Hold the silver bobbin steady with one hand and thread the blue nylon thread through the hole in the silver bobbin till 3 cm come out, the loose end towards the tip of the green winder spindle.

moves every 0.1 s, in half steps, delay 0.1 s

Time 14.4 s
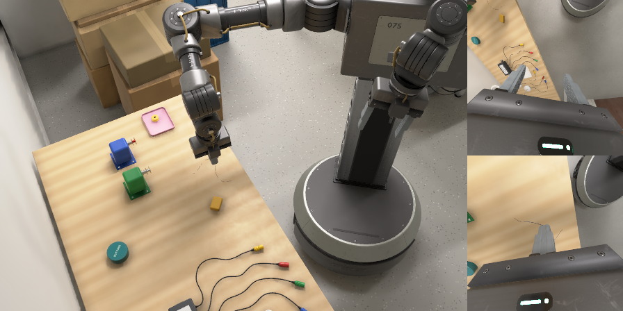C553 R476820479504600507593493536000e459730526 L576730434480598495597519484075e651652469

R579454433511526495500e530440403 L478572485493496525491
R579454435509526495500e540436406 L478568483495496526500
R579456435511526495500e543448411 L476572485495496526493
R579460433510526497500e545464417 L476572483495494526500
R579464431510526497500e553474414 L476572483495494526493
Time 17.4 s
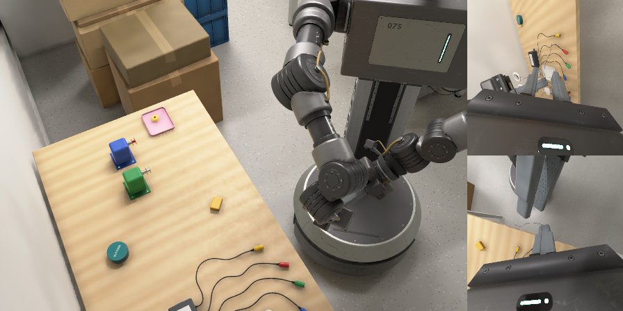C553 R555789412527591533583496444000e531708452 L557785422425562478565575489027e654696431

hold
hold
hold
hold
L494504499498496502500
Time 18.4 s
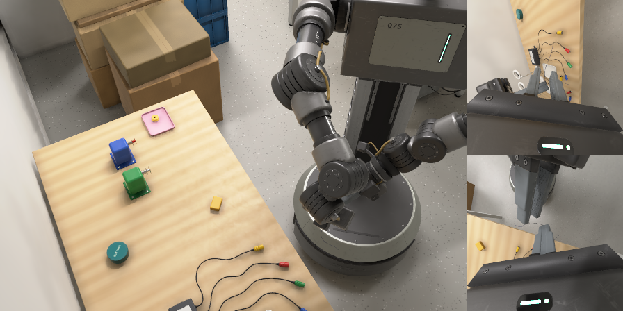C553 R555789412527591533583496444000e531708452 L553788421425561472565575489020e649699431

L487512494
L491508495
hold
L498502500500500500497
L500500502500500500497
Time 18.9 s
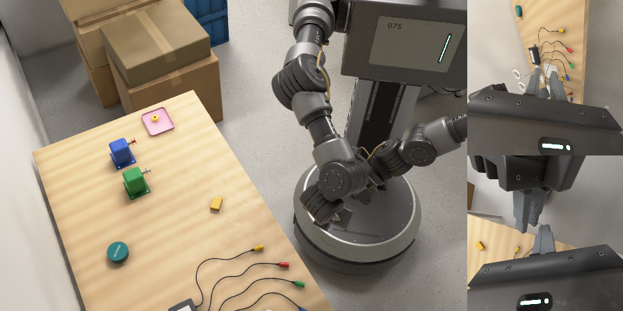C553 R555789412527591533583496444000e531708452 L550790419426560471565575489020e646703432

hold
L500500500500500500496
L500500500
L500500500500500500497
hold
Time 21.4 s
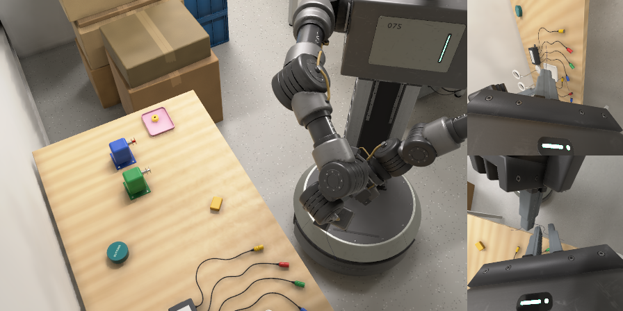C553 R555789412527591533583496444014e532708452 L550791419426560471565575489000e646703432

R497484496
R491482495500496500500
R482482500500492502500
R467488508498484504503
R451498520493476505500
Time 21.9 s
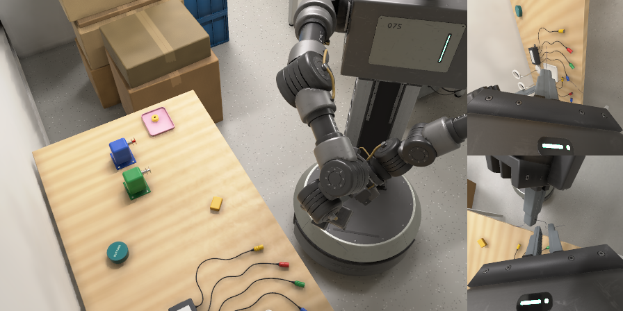C553 R553786411526591534584496446014e534706452 L550791419426560471565575489000e646703432

R434510532491464507507
R418520544491456511500
R409526551488450513504
R405530555488446513500
R407530553488444513504
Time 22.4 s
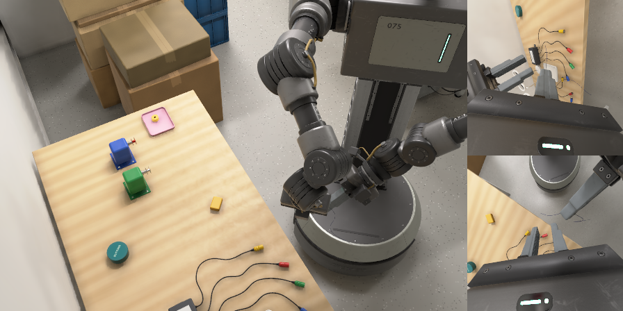C553 R535789420508594532597500476025e521700457 L550791419426560471565575489000e646703432

R407532553488444513500e424490541
R407530551488444513503e420496547
R405530551488444513500e415506552
R405530551488444513504e418506556 L500500502
R407530551488446513500e416514562
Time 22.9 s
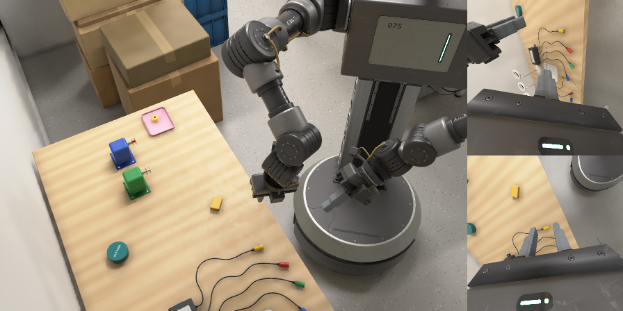C553 R511797433484597519596511525032e502697468 L550791419426560471565575489000e646703432

R409530551490446513503e420522563
R411532551494446515500e421532565
R411532551498448520500e432538560
R411532553503450523500e447532552
R413532554509452525500
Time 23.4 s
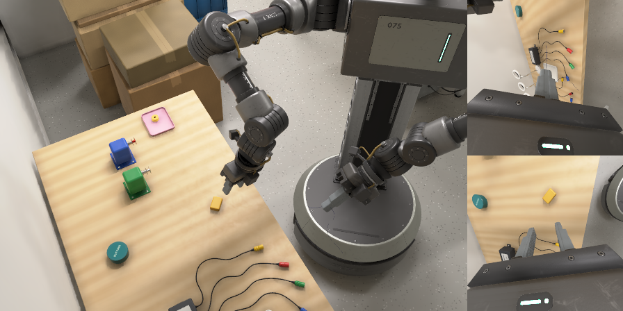C553 R488805446467594501571524566039e481704484 L550791420426560471565575489000e646703432

R417532554512454530500e465532536
R417532554514454532503e465546536
R417532554516454532500e465548540
R417532554516456532504e464550548
R417532554516454532500e457560567
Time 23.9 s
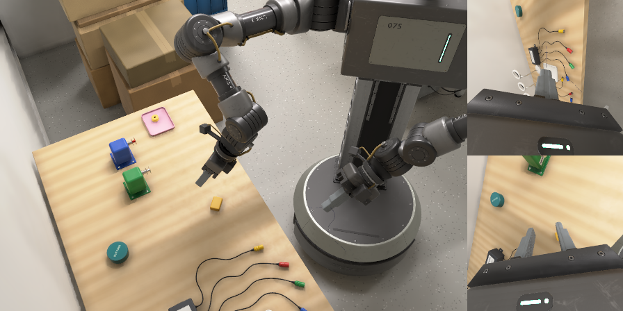C553 R466813460446584492531528591042e471713495 L550791420426560471565575489000e646703432

R417532552516454532500e453570589
R417534552514454532500e451574621
R426528547512460530500e460562628
R439520539511468524500e472536615
R452516530508472519500e482516611
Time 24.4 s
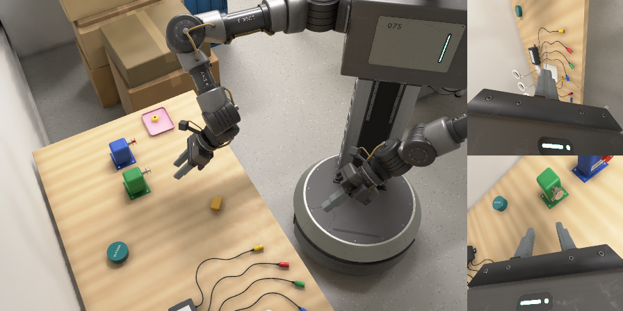C553 R445822473431569478487517598043e460730519 L550791420426560471565575489000e646703432

R461518525506474517500e486514611
R461518523506476517500e495520606
R457520523506476515500e501518587
R457518519506478515503e505518561
R462516513504480513500
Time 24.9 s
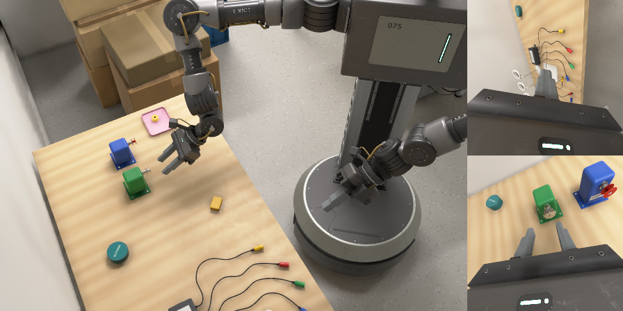C553 R435826480427561469466506594043e458734544 L550791420426560471565575489000e646703432

R473516507501484508500
R484510498500490504500
R492508497
hold
hold
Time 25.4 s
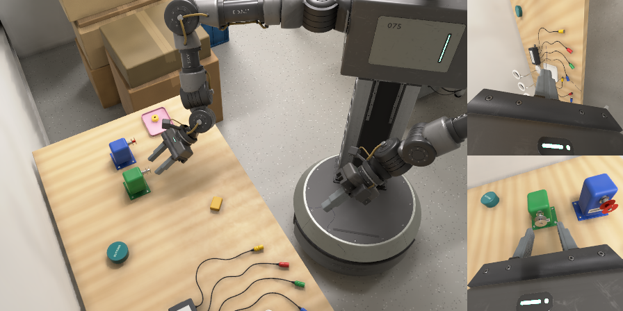C553 R427831482426556462454500589046e458737547 L550791420426560471565575489000e646703432

hold
hold
hold
hold
hold
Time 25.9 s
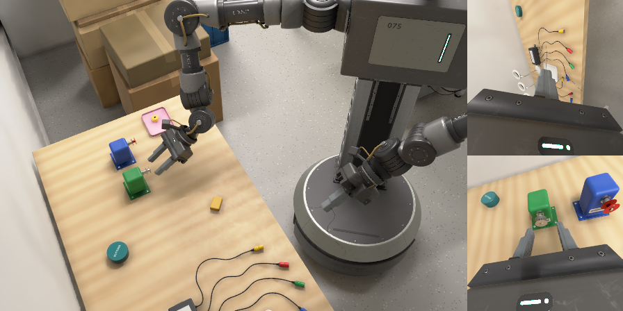C553 R427831482427556462454500589046e458737547 L550791420426560471565575489000e646703432

hold
hold
hold
hold
hold
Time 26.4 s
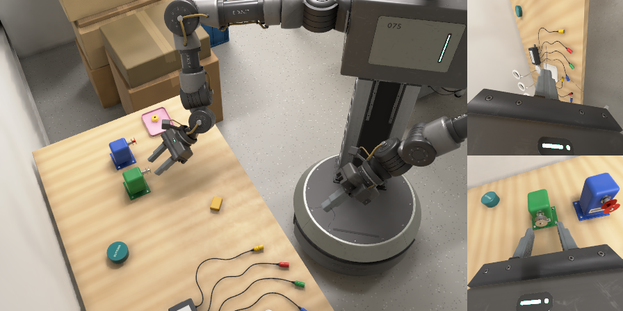C553 R427831482427556462454500589046e458737547 L550791420426560471565575489000e646703432

hold
hold
hold
hold
hold
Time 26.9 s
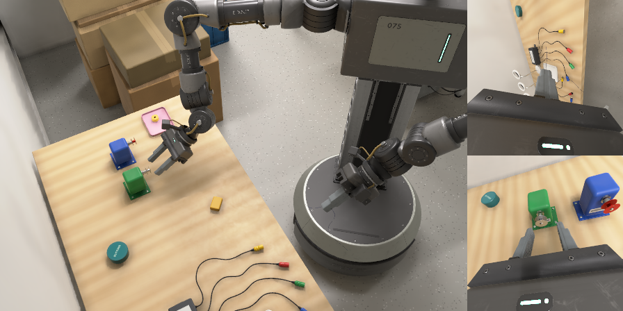C553 R427831482427556462454500589046e458737547 L550791420426560471565575489000e646703432

R498500498500500500497e502506502
R495502495500500500493e500506500
R489504493e500506496
R486502486500500500493
R485504488500502500500
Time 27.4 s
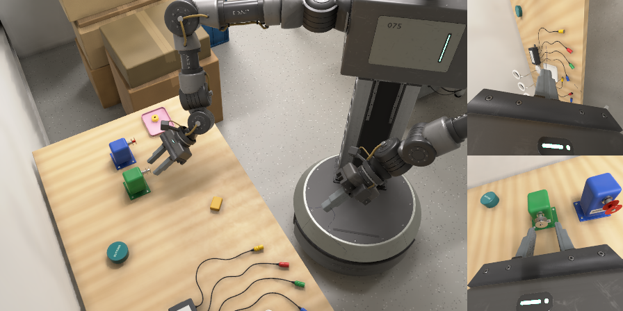C553 R426831481427556462454500589039e458737547 L550791420426560471565575489000e646703432

R485502488
R489502491
R491502493e500504496
Re501506504
hold
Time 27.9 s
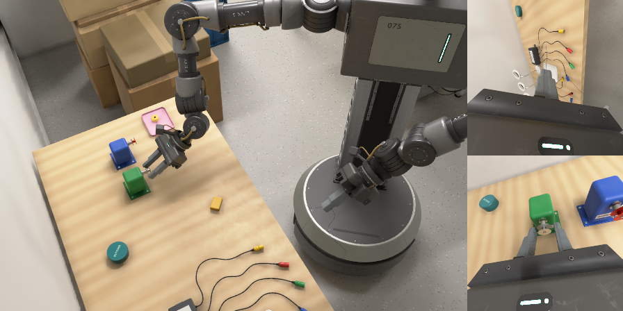C553 R422832478426556462455500589035e458738544 L550791420426560471565575489000e646703432

hold
R500498498500500502492
hold
R500500500500500500492
hold
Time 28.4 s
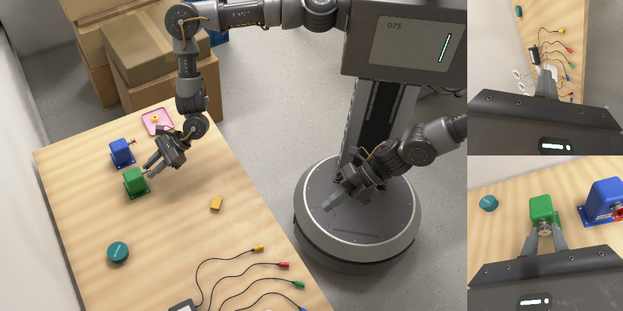C553 R422832478426556462455500589027e458739545 L550791420426560471565575489000e646703432

R500500500500500500492
hold
hold
hold
hold
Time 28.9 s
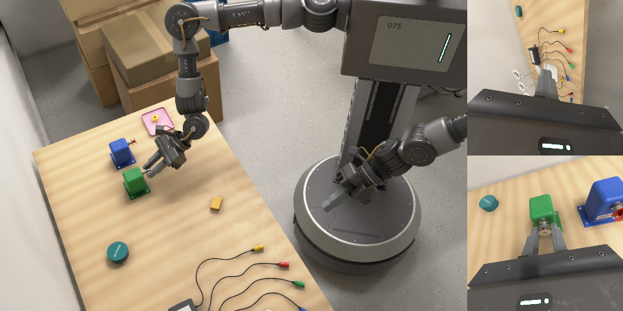C553 R422832478426556462455500589024e458739545 L550791420426560471565575489000e646703432

hold
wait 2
R504500502
R507500505
R513500508
R519500510 L502498500
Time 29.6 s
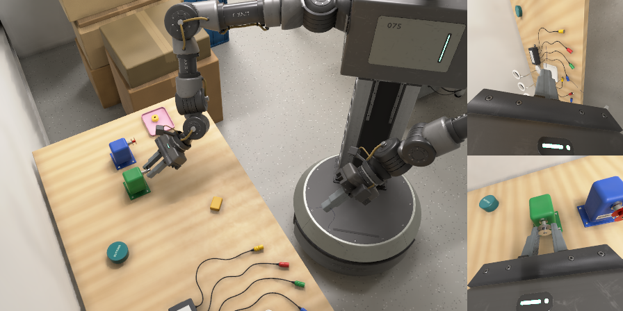C553 R422832478426556462455500589024e458739545 L550791420426560471565575489000e646703432

R521500511
R519500508
R511500505e502506512
R509500505
hold
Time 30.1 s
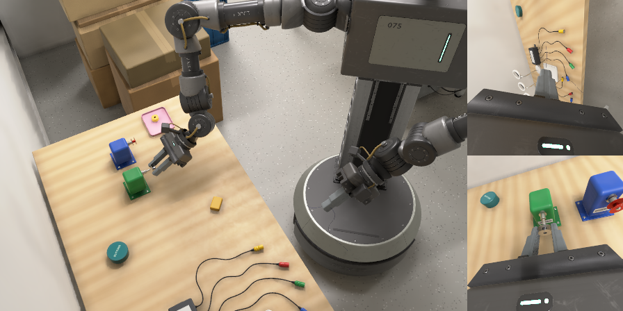C553 R426832480426556462455500589024e458739547 L550790420426560471565575489000e646703432

R502498500
hold
hold
hold
hold
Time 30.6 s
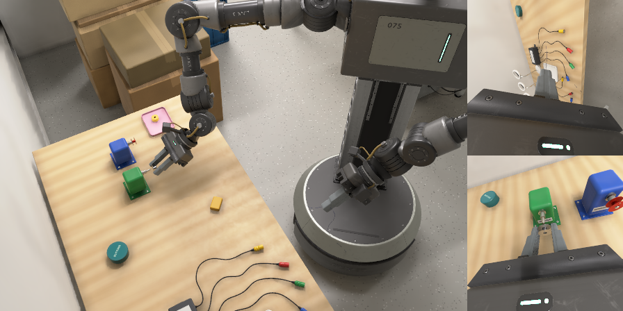C553 R427832481426556462455500589024e458740547 L550791420426560471565575489000e646703432

hold
hold
hold
hold
hold
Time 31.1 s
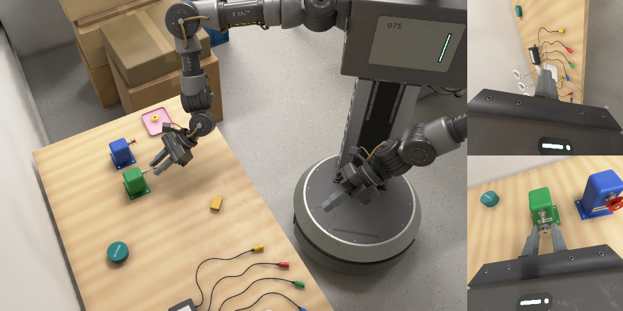C553 R427832481426556462455500589024e458740547 L550791420426560471565575489000e646703432

hold
hold
hold
hold
hold
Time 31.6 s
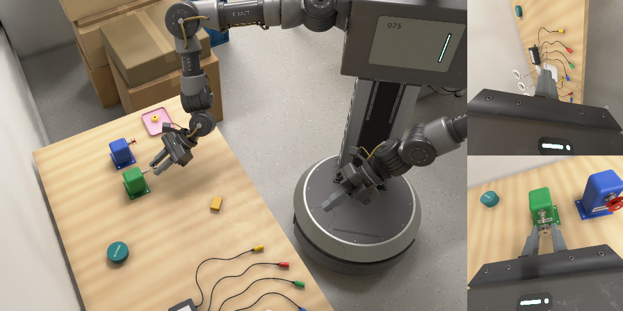C553 R427832481426556462455500589024e458740547 L550791420426560471565575489000e646703432

hold
hold
hold
hold
hold
